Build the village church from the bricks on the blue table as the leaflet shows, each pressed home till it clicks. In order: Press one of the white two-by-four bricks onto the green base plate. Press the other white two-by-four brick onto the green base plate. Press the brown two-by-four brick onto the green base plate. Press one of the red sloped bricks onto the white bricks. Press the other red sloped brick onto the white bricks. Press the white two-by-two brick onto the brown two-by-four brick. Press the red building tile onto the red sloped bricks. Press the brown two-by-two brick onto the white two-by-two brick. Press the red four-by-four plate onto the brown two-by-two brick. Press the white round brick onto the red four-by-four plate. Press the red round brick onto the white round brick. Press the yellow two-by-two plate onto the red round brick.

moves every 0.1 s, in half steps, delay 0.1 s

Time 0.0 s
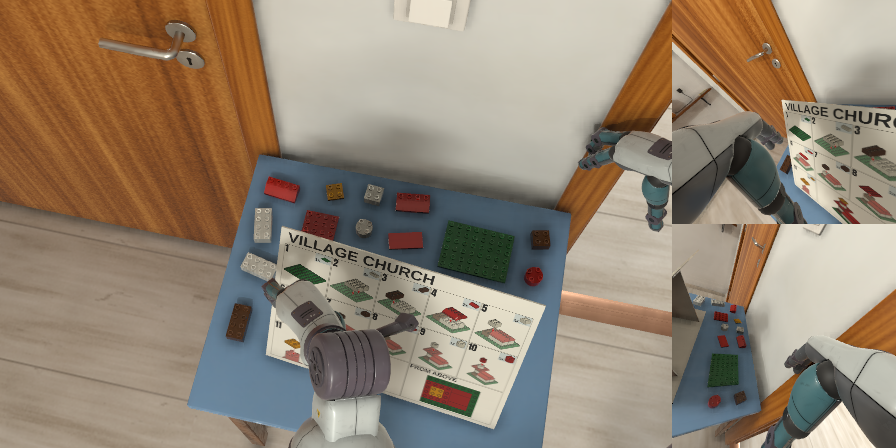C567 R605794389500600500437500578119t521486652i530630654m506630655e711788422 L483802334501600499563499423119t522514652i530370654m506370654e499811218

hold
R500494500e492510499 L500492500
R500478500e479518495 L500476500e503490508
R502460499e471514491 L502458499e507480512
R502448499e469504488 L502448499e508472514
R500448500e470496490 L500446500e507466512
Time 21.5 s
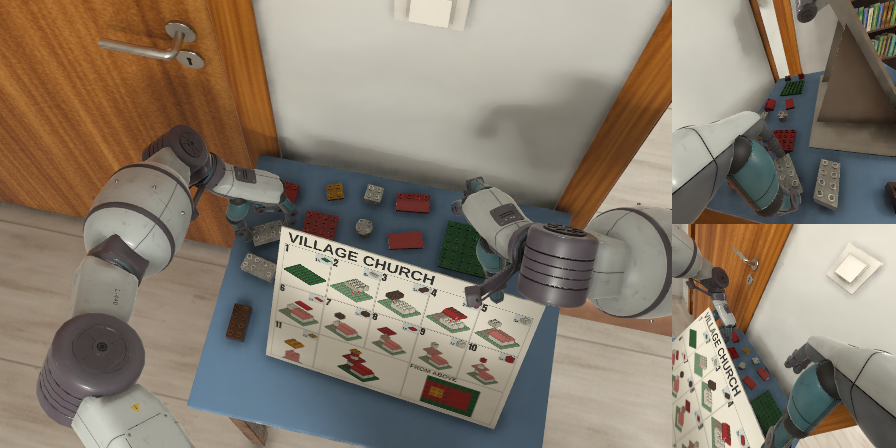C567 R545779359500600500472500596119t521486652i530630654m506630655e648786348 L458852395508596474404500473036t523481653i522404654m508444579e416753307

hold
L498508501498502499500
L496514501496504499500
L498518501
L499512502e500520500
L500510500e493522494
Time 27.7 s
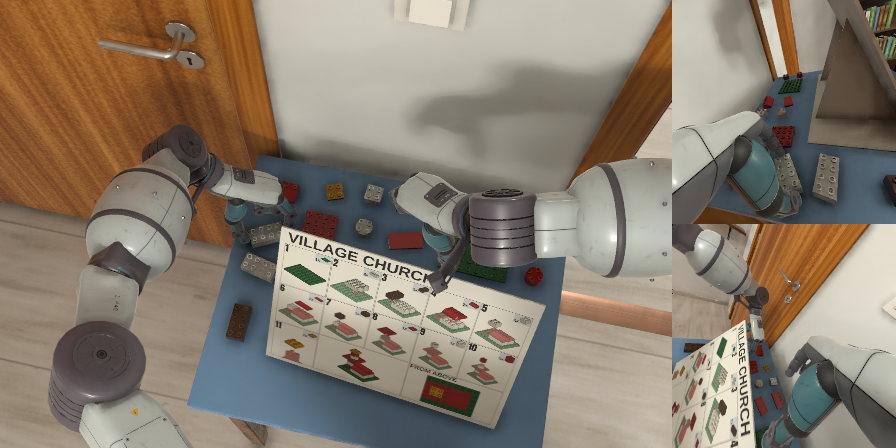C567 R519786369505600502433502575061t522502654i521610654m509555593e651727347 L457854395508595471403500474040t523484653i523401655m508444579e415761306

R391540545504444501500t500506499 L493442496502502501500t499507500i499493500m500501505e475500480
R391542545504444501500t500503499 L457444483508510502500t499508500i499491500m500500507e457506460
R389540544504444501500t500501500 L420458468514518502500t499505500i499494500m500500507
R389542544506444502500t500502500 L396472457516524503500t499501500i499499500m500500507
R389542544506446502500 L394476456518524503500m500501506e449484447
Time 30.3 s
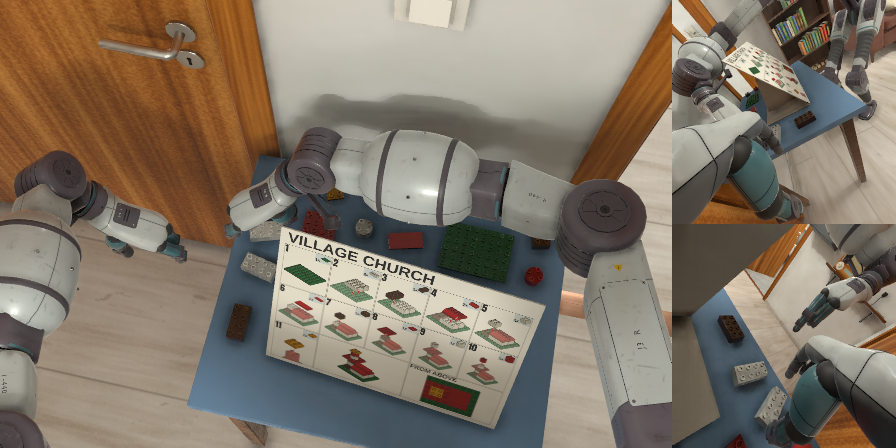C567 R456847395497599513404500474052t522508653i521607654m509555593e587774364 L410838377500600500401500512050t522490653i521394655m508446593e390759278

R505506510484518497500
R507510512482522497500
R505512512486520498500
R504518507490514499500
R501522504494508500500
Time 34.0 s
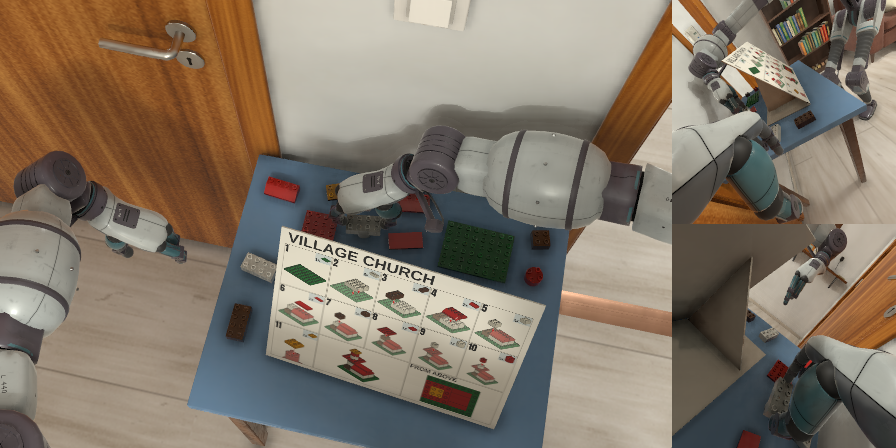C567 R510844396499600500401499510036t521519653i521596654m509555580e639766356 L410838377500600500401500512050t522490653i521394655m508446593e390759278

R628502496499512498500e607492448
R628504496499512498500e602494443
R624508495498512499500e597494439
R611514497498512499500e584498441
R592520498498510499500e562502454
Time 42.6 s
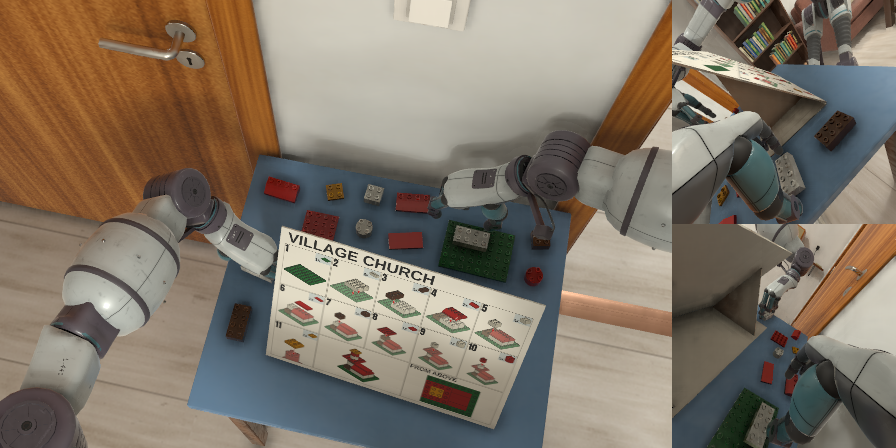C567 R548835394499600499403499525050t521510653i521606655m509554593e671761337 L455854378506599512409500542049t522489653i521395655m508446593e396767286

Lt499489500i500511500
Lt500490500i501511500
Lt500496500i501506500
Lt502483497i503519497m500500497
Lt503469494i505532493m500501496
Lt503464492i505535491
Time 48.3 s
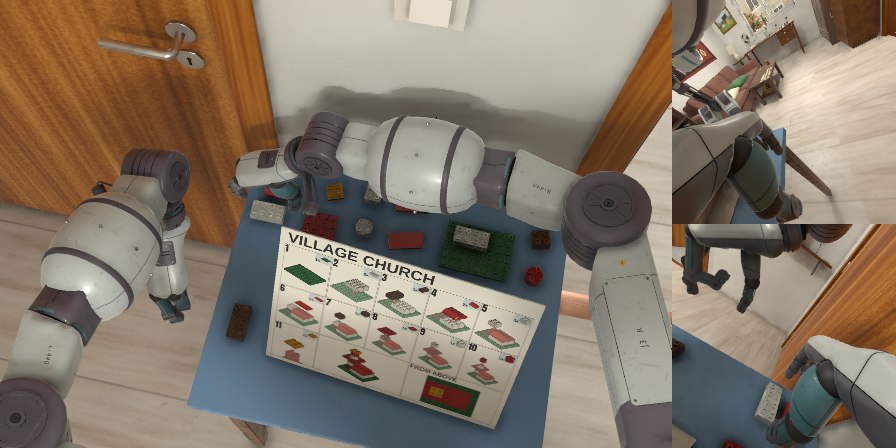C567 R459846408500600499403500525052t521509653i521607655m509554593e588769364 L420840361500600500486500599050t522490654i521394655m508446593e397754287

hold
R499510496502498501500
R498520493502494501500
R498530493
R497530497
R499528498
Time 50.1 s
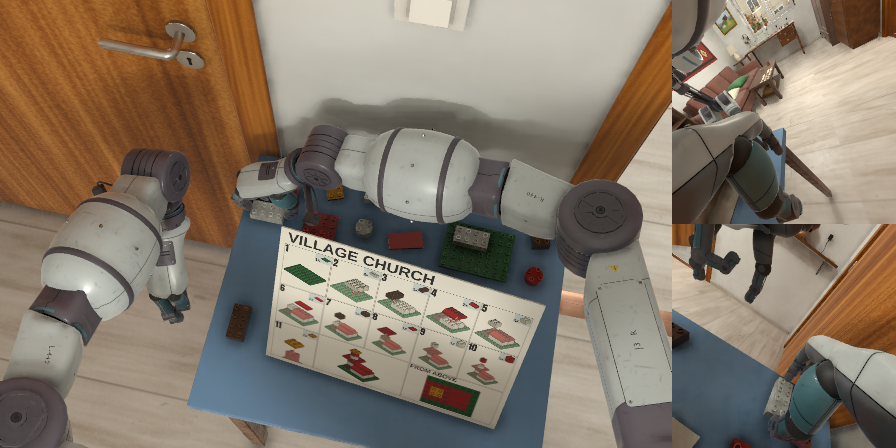C567 R458854407500600500402500522038t521518653i521597655m509554593e586774363 L420840361500600499486501599050t522490654i521394655m508446593e397754287

Rt502518497i503481497m500500497
R500502500t502532494i504469493m500499496
Rt503536492i505465491
Rt503538491i506463490m500500496
R500498500m500500496
R500494500m500500496
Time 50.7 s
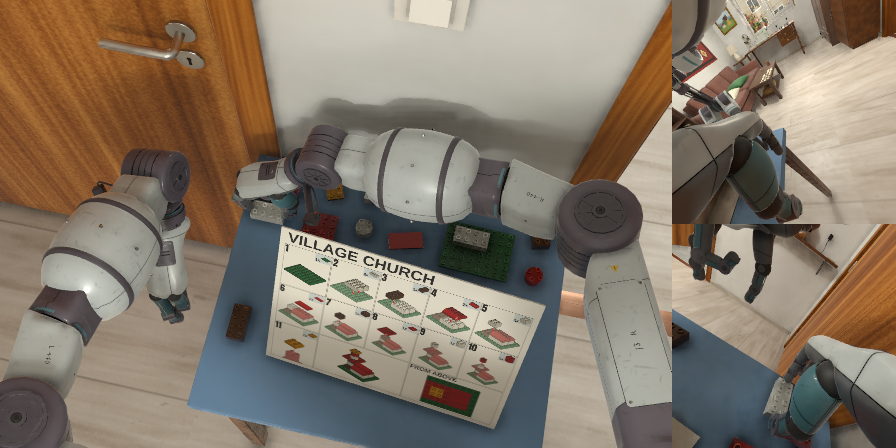C567 R458854407500600500402500522036t521519653i523596655m509554587e586774363 L420840361500600500486500599050t522490654i521394655m508446593e397754287

R511480499i504463490m500500496
R527464493
R558460486m500500496e565470505
R592470477e600470500
R617482472m500501497e621476494
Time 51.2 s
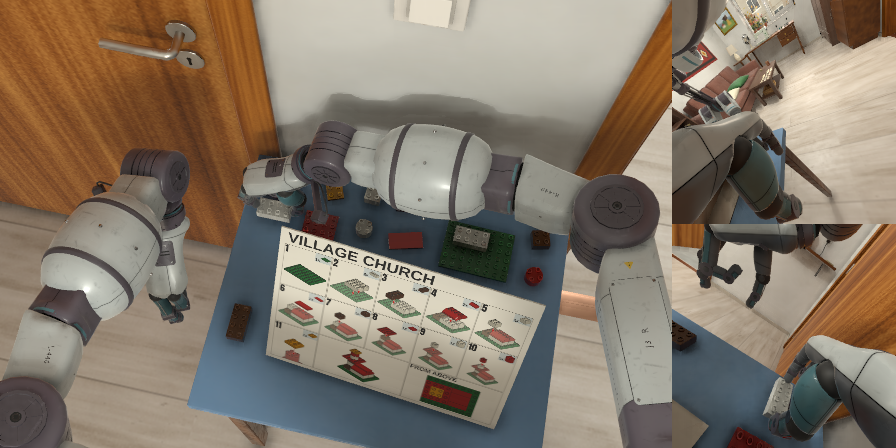C567 R466847405500600501403500522035t521519653i521595654m509554581e600769364 L420840361500600499486501599050t522490654i521394655m508446593e397754287

R624488470e627482485
R624488468496502499500e625486478
R624490468496502499500e623488472
R624490468e621488465
R626490470498500499500e619486458
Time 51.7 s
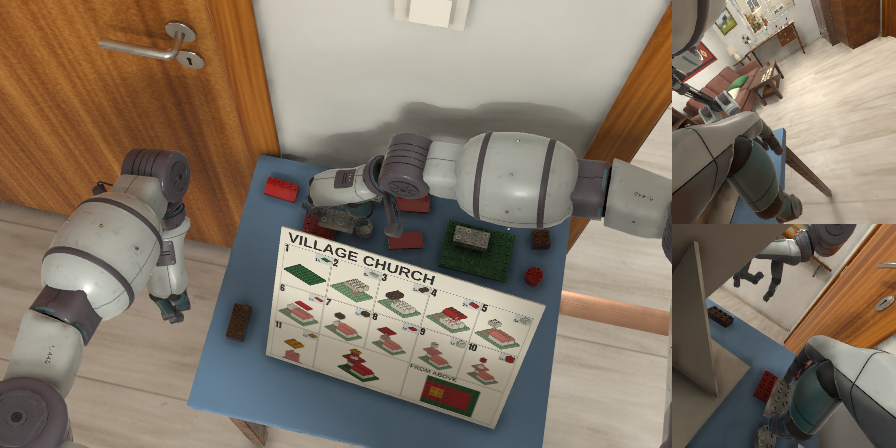C567 R498844397500600501403499523036t521519653i521595654m509555579e632764358 L420840361500600499486501599050t522490654i521394655m508446593e397754287

R626488470498502499500e614488452
R624488470e612490445
R624492468e607492440
R624496468e605494433
R615504471e594496434
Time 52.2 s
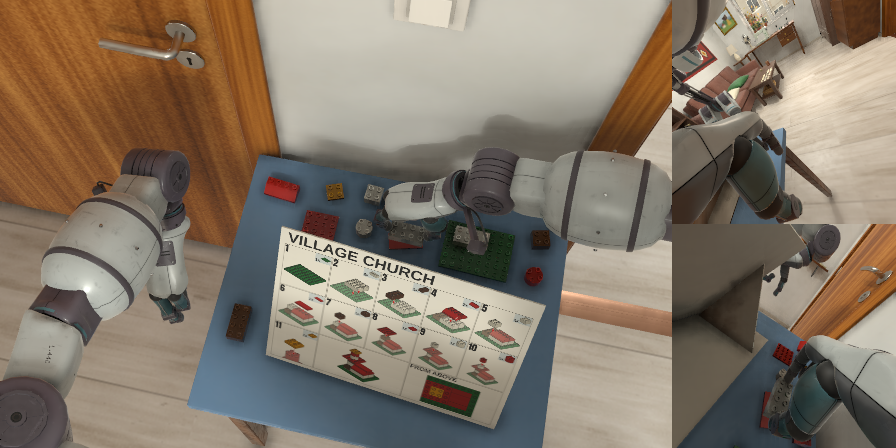C567 R530841389499600501403499524036t521519653i521595654m509555579e662762344 L420840361500600500486500599050t522490654i521394655m508446593e397754287

R601512476498502499500
R577518481
R550516487
R526512495499500498500
R513508498
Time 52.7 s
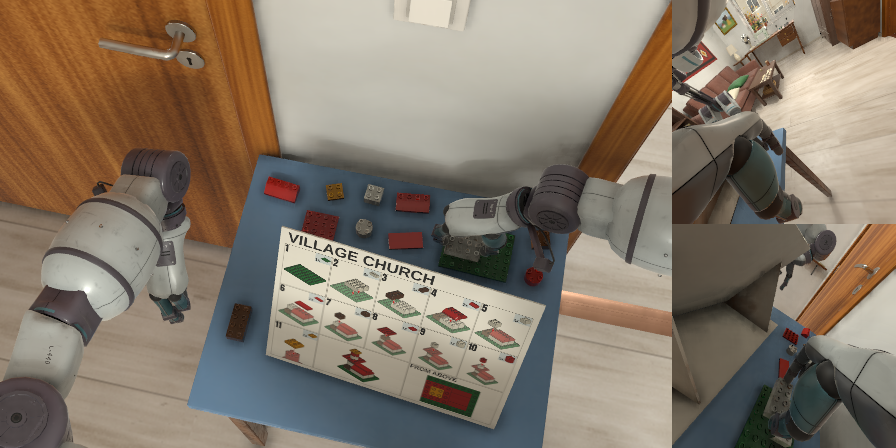C567 R550844384499600501403499525036t521519653i521595654m509555579e675763333 L420840361500600500486500599050t522490654i521394655m508446593e397754287

hold
R502502499
hold
hold
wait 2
R499506502499500498500
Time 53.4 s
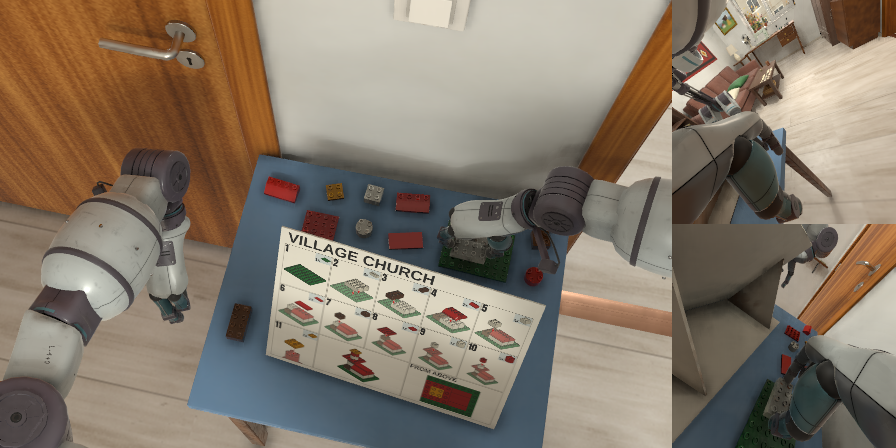C567 R551845384500600500403500525036t521519653i521595654m509555579e676763332 L420840361500600499486501599050t522490654i521394655m508446593e397754287

R501512502499500496500
R501520502
R502526501
R502524501
R501516504
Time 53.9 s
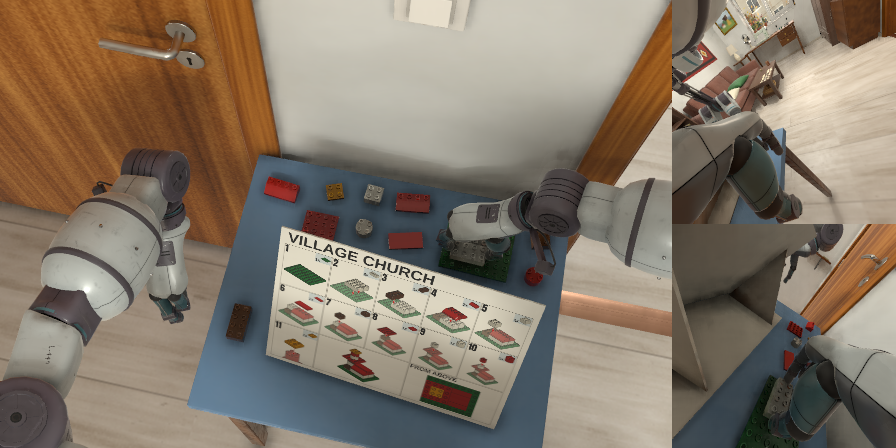C567 R552850384502600500403502525036t521519653i521595654m509555579e674765333 L420840361500600499486501599050t522490654i521394655m508446593e397754287

R499508504
R499506502
R499504502
R499504502
R500504500
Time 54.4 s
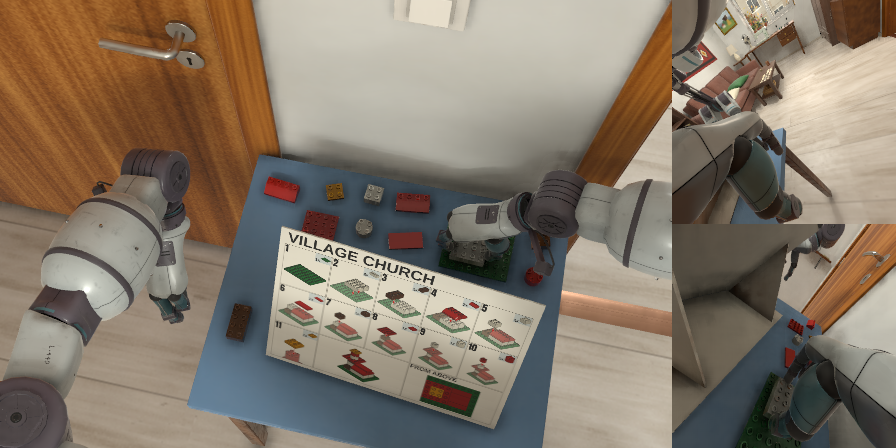C567 R552851385502600500403502525036t521519653i521595654m509555579e674765334 L420840361500600500486500599050t522490654i521394655m508446593e397754287

hold
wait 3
R499508498e497494503
R499512496
R497516495
R497520495
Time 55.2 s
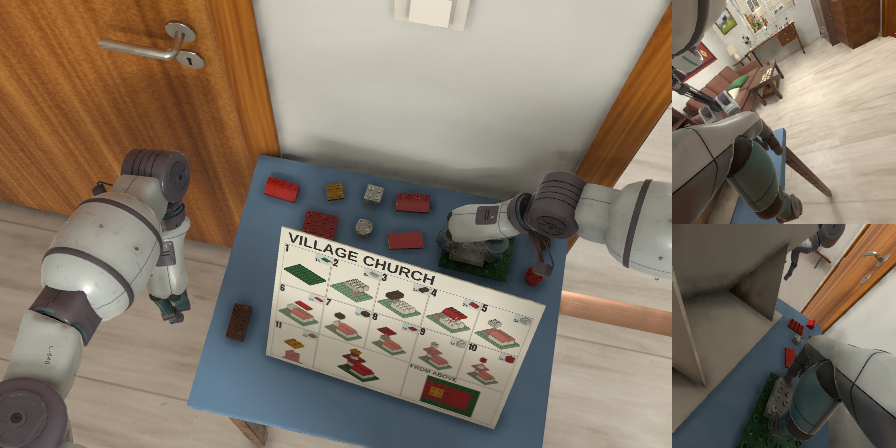C567 R552852385502600500403502526036t521518653i521595654m509555579e674764334 L420840361500600500486500599050t522490654i521394655m508446593e397754287

R499520498
R502520501
R503522505
R502524507
R503524505
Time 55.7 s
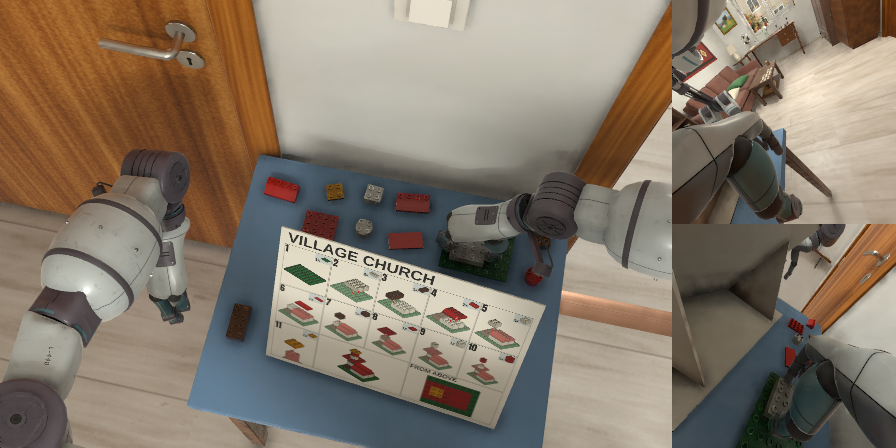C567 R551852385502600500403502525037t521518653i521594654m509555579e673765334 L420840360500600500486500599050t522490654i521394655m508446593e397754287

R501524502
R502526501
R501526498
R501518498
R502508499
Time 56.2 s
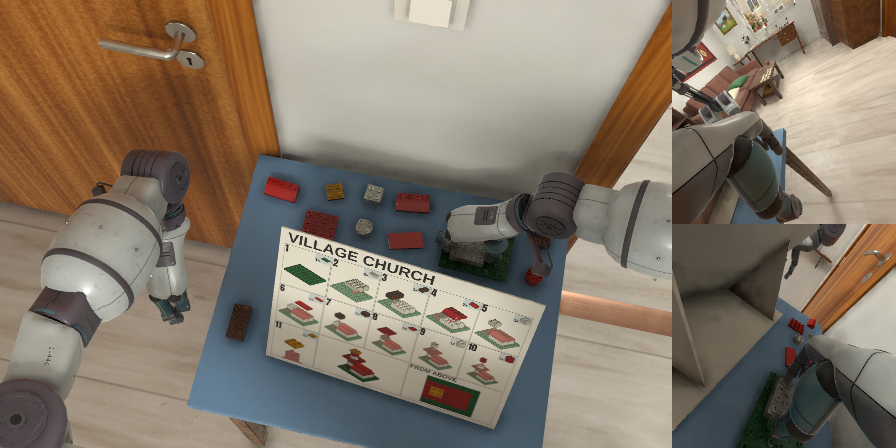C567 R551853385502600500403502525037t521517653i521594654m509555579e673765334 L420840361500600500486500599050t522490654i521394655m508446593e397754287

R502508499
hold
hold
R494504505500490500500
R491500510500480500500
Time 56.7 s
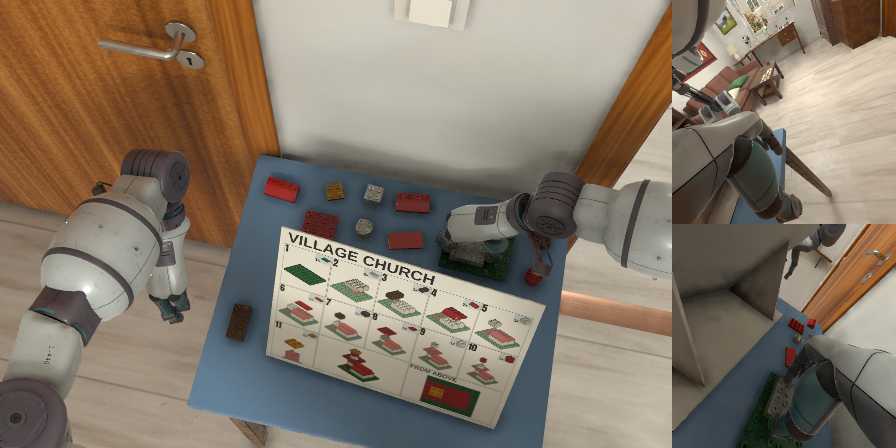C567 R551852385503600500403502523037t522518653i521594654m509555579e673765335 L420840361500600500486500599050t522490654i521394655m508446593e397754287

R488500513500476500500
R488500513499476502500
R488500511499476502500
R491500510500478500500
R494502507500486500500e486500511
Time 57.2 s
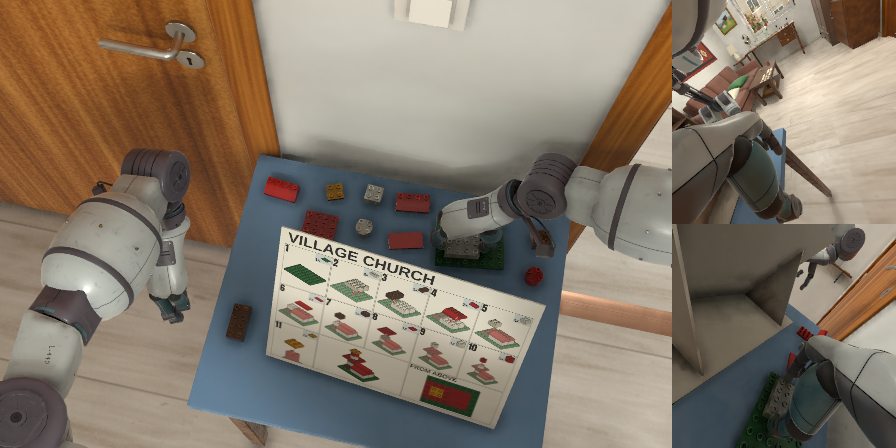C567 R548852388502600500400502502037t522518653i521594654m509555579e668767339 L420840361500600500486500599050t522490654i521394655m508446593e397754287

hold
hold
hold
hold
Rt501530494i504473494m500501499 L524502490501510496500t500501500i500499500
R500500500t500510499i501491499m500501500 L548506479500522492500
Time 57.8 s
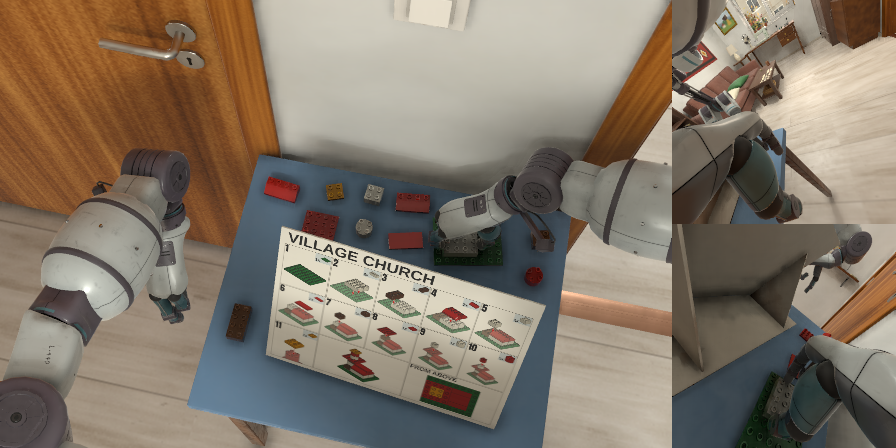C567 R548852388503600500400503500037t522518653i521594654m509555579e667767339 L421840361500600500487500599050t522490654i521394655m508446593e396754287

Rt500499500i500501500m500499500 L576510468500534487500e497498495
R500498500m500499501 L590512462500540485500e501500502
R500494500 L588514463498538485500e505502506
R500486500t500499500i500501500 L572518469497532489500
R500466500t500498500i500502500 L545520482498520491500
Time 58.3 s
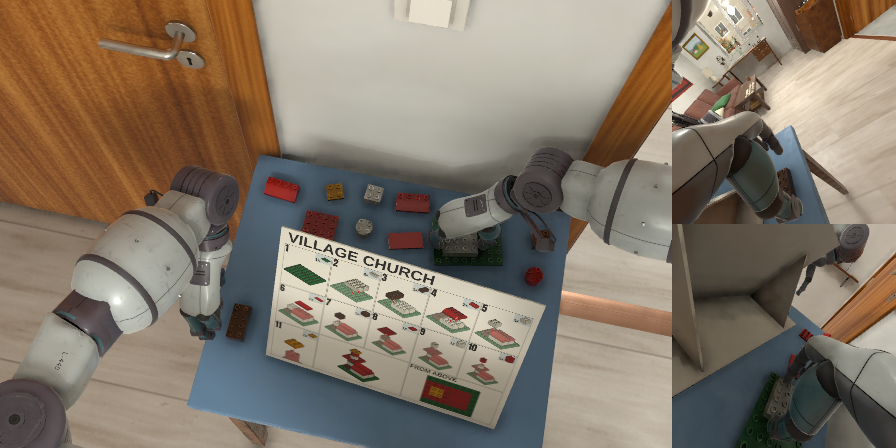C567 R548851388502600500400502500040t522515653i521597654m509555580e667766339 L441843352511599498517500599051t522491654i521393655m508446593e397754287

R498448499t500494500i500506500m500500504 L521520492499510496500
R487432502t500494500i500509501m500500507 L505512497
R476430505t500496500m500499509e491472510
R471444508t500499500i500503500m500500507e483474516
R473466507m500500506
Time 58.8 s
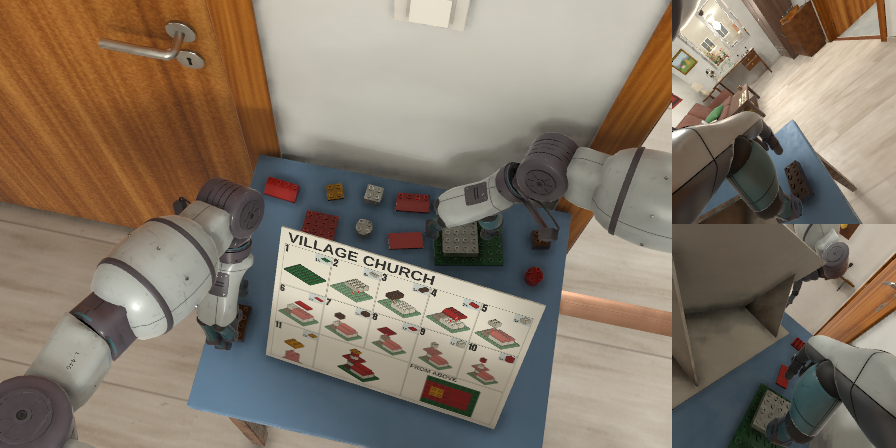C567 R545837389502600501400502500050t522510653i521606655m509554588e666761340 L445846350513599497524500597051t522491654i521393655m508446593e397756288

R484486504
hold
Rm500500501
hold
L502502501
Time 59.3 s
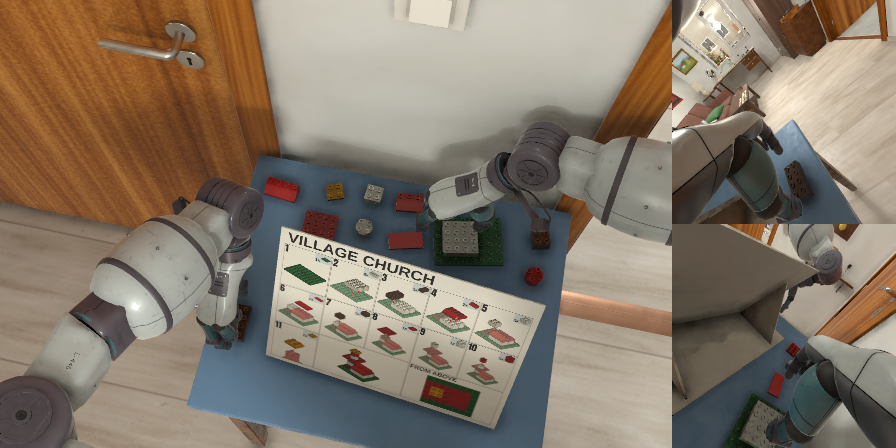C567 R542834390502600500400502500050t521510653i521605655m509554592e665760341 L445846350513599497524500597051t522491654i521393655m508446593e397756288

L503510503500498500500
L507518506500496500500
L505524504
L504528501
L500526500
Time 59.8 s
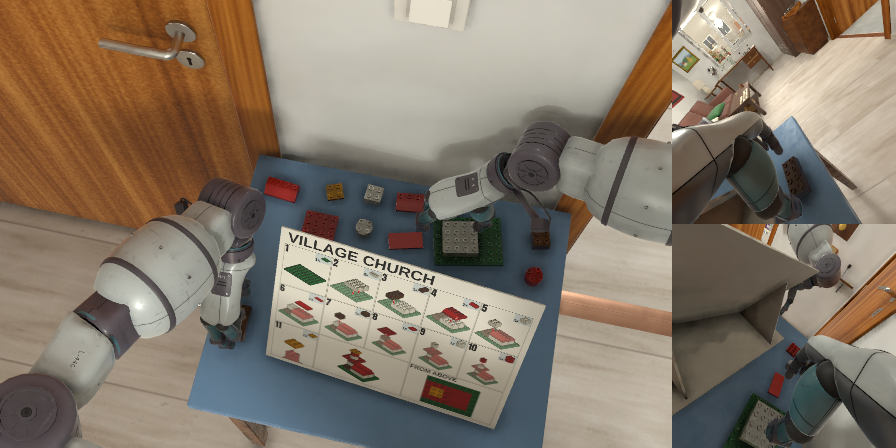C567 R542834390502600500400502500050t521510653i521605655m509554593e665760342 L447850351513599497522500598051t522491654i521393655m508446593e398759289

L500520500e505504506
L500512500
R500500500 L500508500
hold
hold
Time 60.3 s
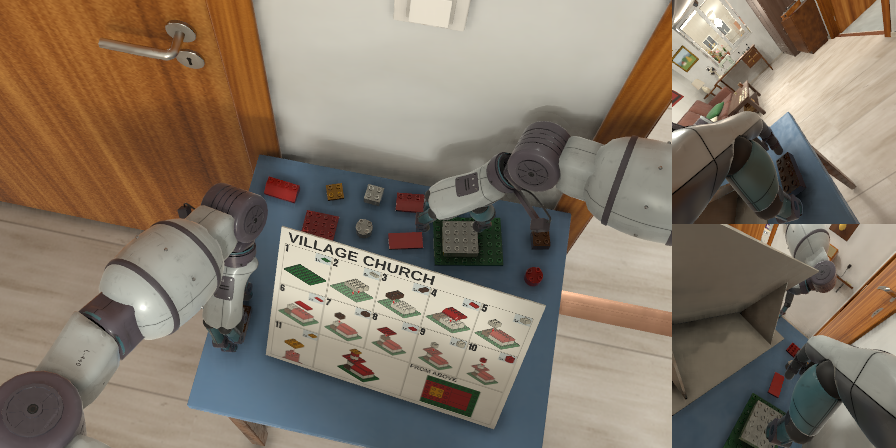C567 R542834390502600500400502500050t521510653i521605655m509554593e665760342 L447854351513599497522500597051t522491654i521393655m508446593e399760290

hold
Lt500497500i500503500
L498500501t500494500i500507500
Lt500491500i500510500
Lt500489500i501511500
Lt500490500i501511500
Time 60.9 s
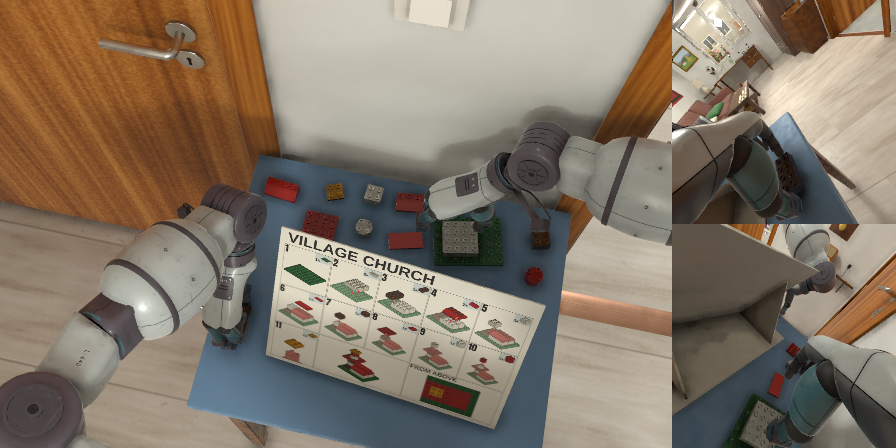C567 R542834390502600500400502500050t521510653i521605655m509554593e665760342 L446854351513599497522500597040t522484654i521401655m508446593e399760290

Lt500497499i501506499
Lt501483497i502519497m500500497
Lt502469494i504531493m500501496
Lt503464492i505534491
Lt503462491i506537490m500500496
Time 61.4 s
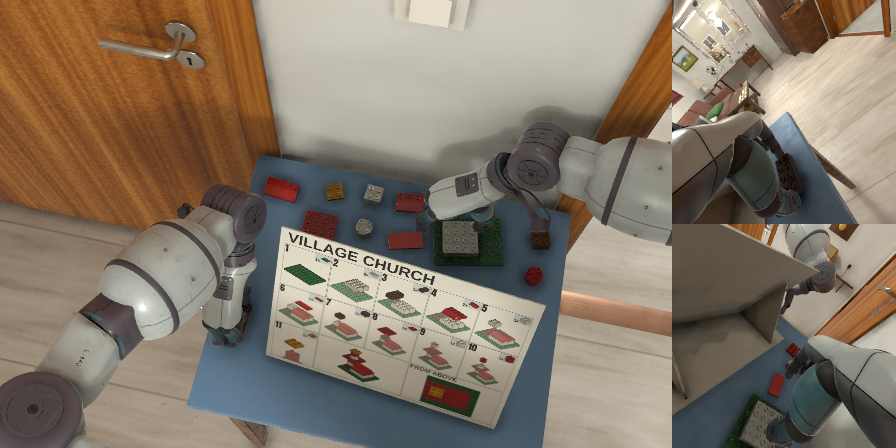C567 R542834390502600500400502500050t521510653i521605655m509554593e665760342 L446854351513599497522500597036t521483653i521405654m509446590e399760290

L500494500t503461491m500500496
L501486502500498500500t503462491m500500496
L504474514500486500500m500500496
L508466529498472499500
L514474558499446498500m500500496e519498522
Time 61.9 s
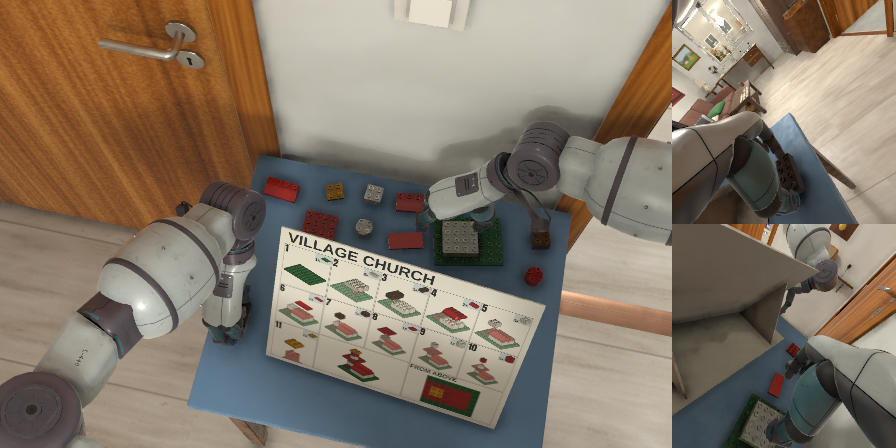C567 R542834390502600500400502500050t521510653i521605655m509554593e665760342 L447850353513599498516500599036t521482653i522405654m509446584e399759290

L519492583501426498500
L522502596500414500500t504462491m500499497
L524506597500412500500e524524524
L524506595502412499500e519518520
L524504595502412499500m500499499e516518517
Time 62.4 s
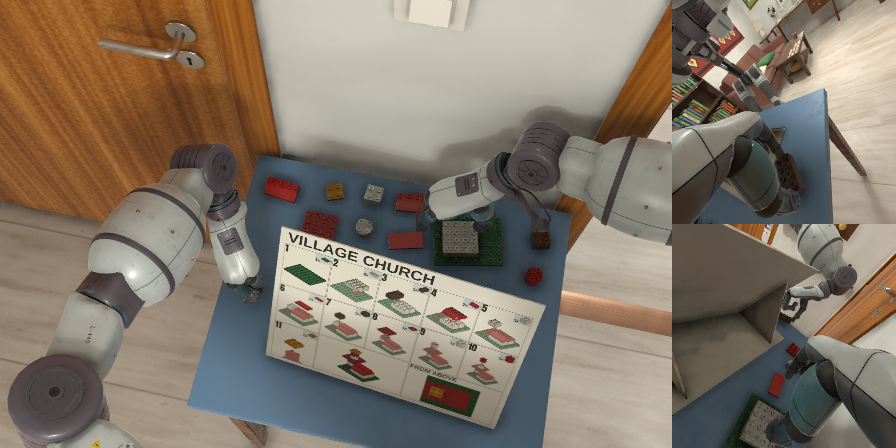C567 R542834390502600500400502500050t521510653i521605655m509554593e665760342 L452849375511599505450501587036t522482653i522405654m509445580e406763298

L524506595502412499500e512518510
L524508595502414499500e509514505
L521506583504424499500e503510503
L518508568504436499500e499506498
L511506547504456499500e498504499
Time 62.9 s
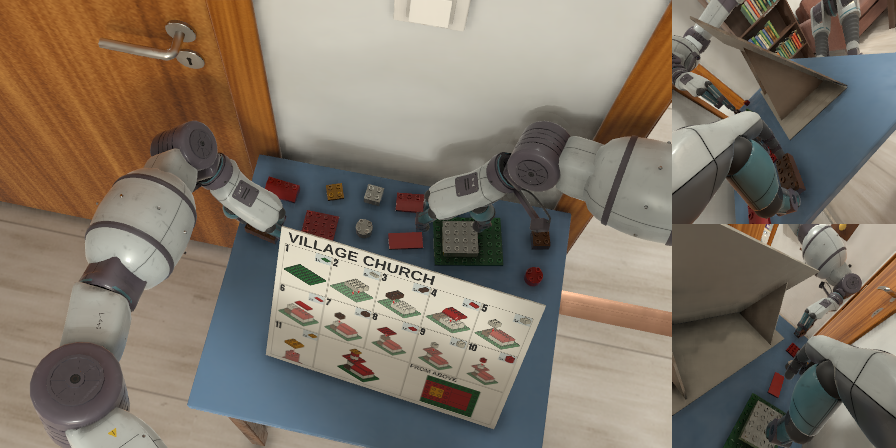C567 R542834390502600500400502500050t521510653i521605655m509554593e665760342 L457850399504599511405500531037t522482653i522405654m509444579e410766301

L506504529504472499500e495502494
L504504516504484499500e495502496
L502504507502492499500
L501504502
hold
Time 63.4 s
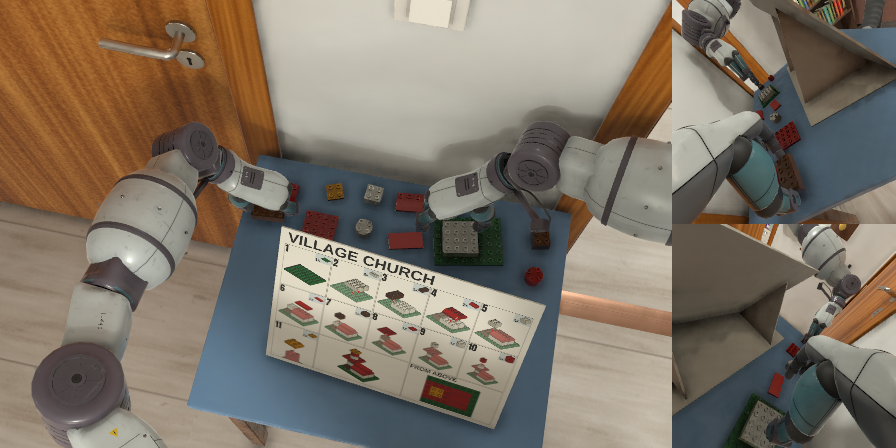C567 R542834390502600500400502500050t521510653i521605655m509554593e665760342 L459851405502599513401500512037t522482653i522405654m509444579e410767301

hold
hold
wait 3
L500504500499498502500
L500510500499498504500
L500512500
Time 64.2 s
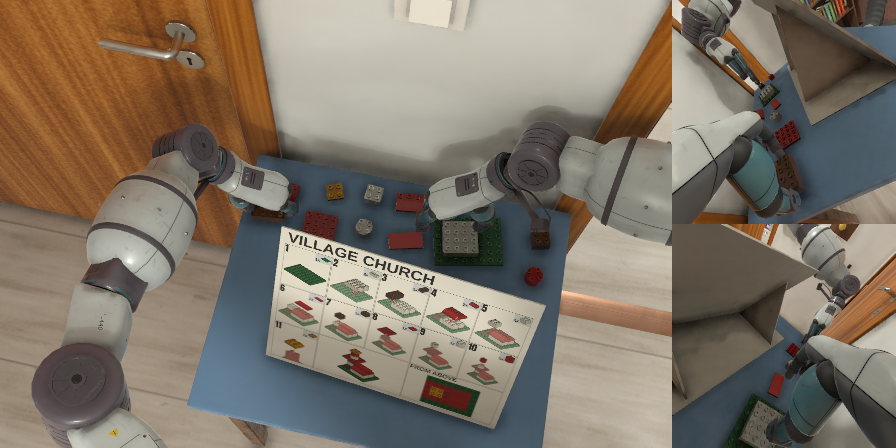C567 R542834390502600500400502500050t521510653i521605655m509554593e665760342 L459852405501599513401499511037t522482653i522405654m509444579e410767301

L500512500
L500512500
L500510500
hold
L500504500
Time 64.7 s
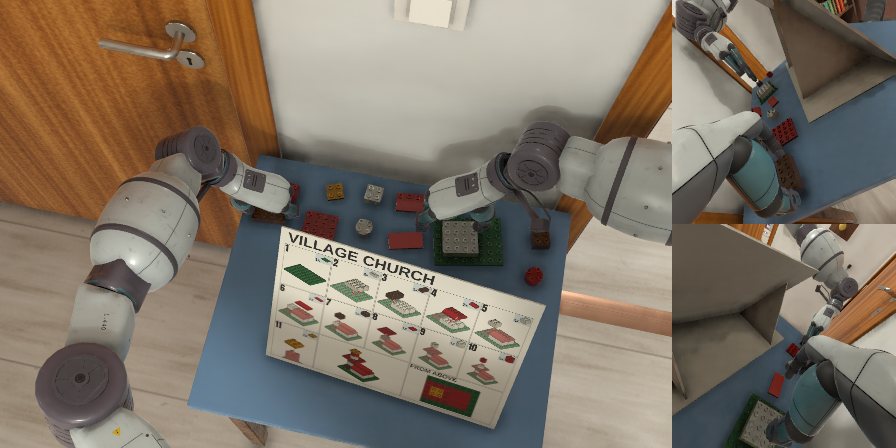C567 R542834390502600500400502500050t521510653i521605655m509554593e665760342 L459854405500599513401499511037t522482653i522405654m509444579e410768301

hold
L500504500500500500500
Lt505462491
hold
Rt500499500i500502500 Lt503471494i503528494
L500502500t501490499i501510499
R496500501 L500500500t499500500i501500500
R471502506 Lt500501500i501499500
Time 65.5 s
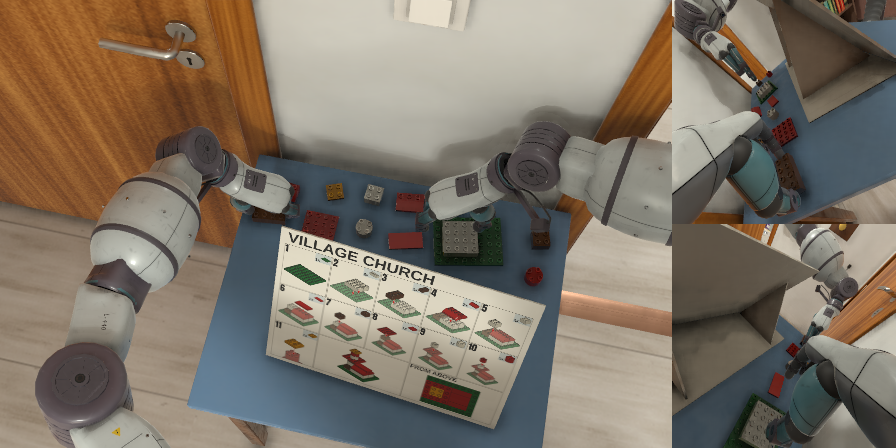C567 R542834390502600500400502500051t521509653i521607655m509554593e665760342 L459854405500599513401498511038t522483653i522405654m509444579e410768301

R440506512500502500500 L500498500
R407510519500504500500e428500548 L499494502t500500499i500499500
R384512520500506500500e406500556 L498486501t500502500i500498500
R374512523502506501500e394504556 L496462499t500506500i500493500m500501504
R372512523501506502500e391506551 L488442492t499508500i499490500m500500507
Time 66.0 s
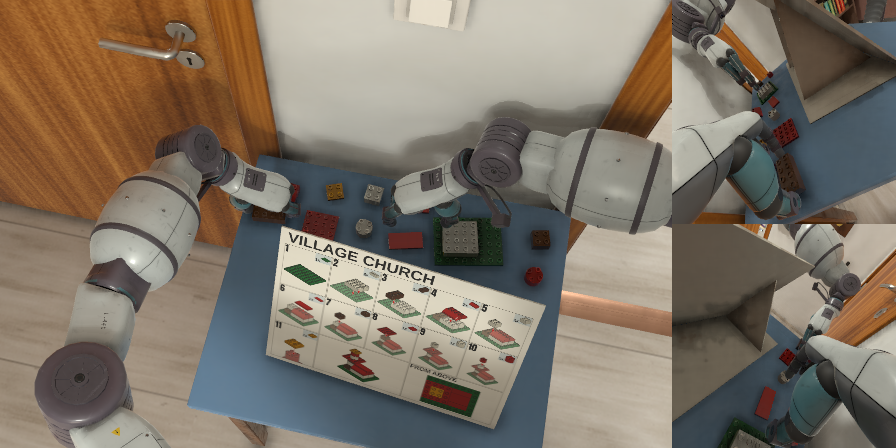C567 R521836394502600499400502503051t521509653i521607655m509554593e645761353 L459852405500599513401498511042t522486653i522401654m509444579e410766301

R372510523e389504544 L455442474496500501500t499504500i499494500m500500507e469464472
R373512521501504502500e386506539 L418460453494500500500m500500508e456474458
R370510522501506502500e384508533 L395472444492500500500t500499500m500501506e452482450
R370512524502506501500e381510528 L390478443490500499500m500501505e457488448
R372514525502506501500e377512520 L392482441490500499500e460490453
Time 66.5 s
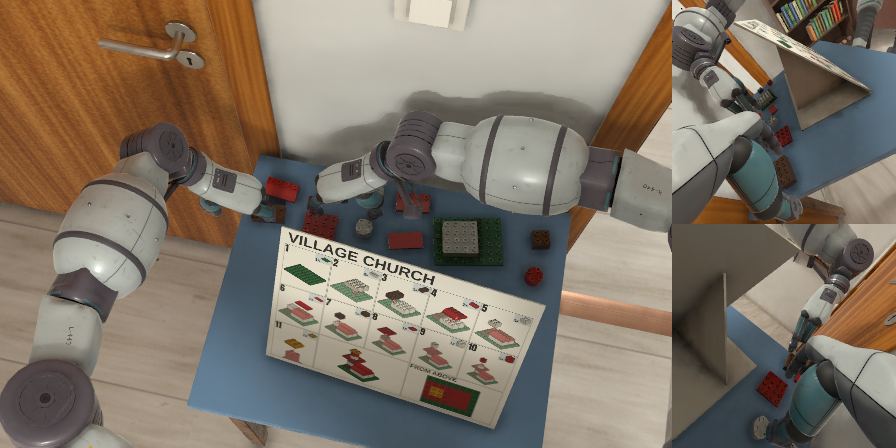C567 R488839399501600499400501507051t521509653i521607655m509554593e614763363 L442841395500600509401499511050t521491653i521394655m509445590e399760290

R376516524501506502500e380514512 L394482442490500499500m500500502e464490454
R389518522503506503500e392516506 L397484445490500499500e469492457
R408520517e408518500 L403490448491502502500e475494465
R440520512e440516499 L419498455491502502500e485498475
R469518507 L443502468e489500482
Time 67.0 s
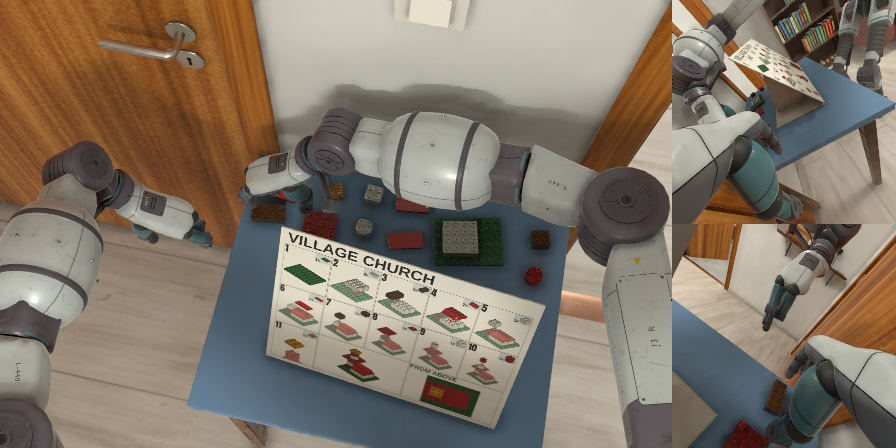C567 R460843404501600499401501511051t521509653i521607655m509554593e588767364 L416837381500600502401500512050t521490653i521394655m509446593e391758279

R493514504501502502500 L470504483496500501500
L491502495
hold
hold
hold
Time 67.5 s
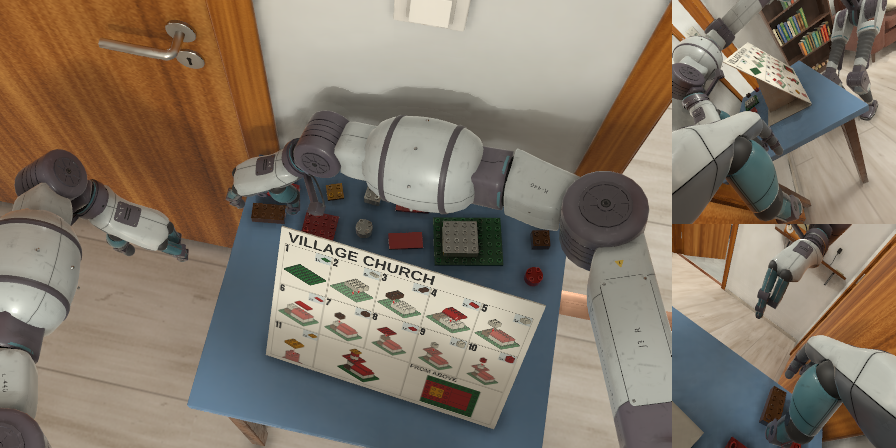C567 R458846405500600500401500512051t521509653i521607655m509554593e587768364 L410837377500600500401500512050t521490653i521394655m509446593e391758278

R501502502500498500500
R504506507500496500500
R504512507500494500500
R504516507
R501524504501498498500
